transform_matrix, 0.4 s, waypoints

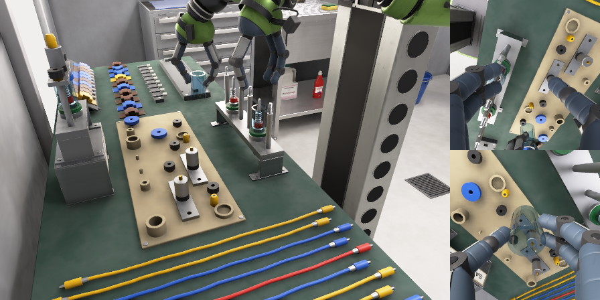R 388 -42 195, 0 0 -100, -84 54 0, 30, tips 0 -24 145, 12 23 146, -12 23 147. L 315 141 245, 0 0 -100, 97 25 0, 52, tips 0 35 146, 12 -34 147, -12 -34 147. Base. Camera 605 718 478, -30 -79 -53, -93 36 -2
right matrix: -0.536 -0.844 0.003 0.388 -0.844 0.536 -0.004 -0.042 0.001 -0.004 -1.000 0.195; gripper: 0.030; thumb: 0.000 -0.024 0.145; index: 0.012 0.023 0.146; middle: -0.012 0.023 0.147
left matrix: -0.247 0.969 0.004 0.315 0.969 0.248 -0.002 0.141 -0.003 0.004 -1.000 0.245; gripper: 0.052; thumb: 0.000 0.035 0.146; index: 0.012 -0.034 0.147; middle: -0.012 -0.034 0.147
base: 0.000 0.000 0.000

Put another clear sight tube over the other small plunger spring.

right matrix: -0.511 -0.859 -0.007 0.272 -0.859 0.511 0.001 -0.091 0.003 0.007 -1.000 0.227; gripper: 0.016; thumb: 0.000 -0.017 0.143; index: 0.012 0.017 0.145; middle: -0.012 0.019 0.145
left matrix: -0.247 0.969 0.005 0.314 0.969 0.247 -0.002 0.140 -0.003 0.005 -1.000 0.245; thumb: 0.000 0.036 0.146
